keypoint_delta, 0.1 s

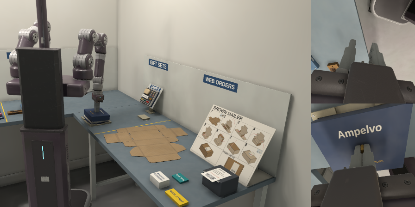R -394 661 1922, -6 100 0, 52 3 -85, 5. L -759 595 1962, 0 100 0, 14 0 -99, 30. Base. Camera 742, 1 29 96, 100 -4 0

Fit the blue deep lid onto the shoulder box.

R495503500505501496500501505 L500500500500500495499500504 B500500500
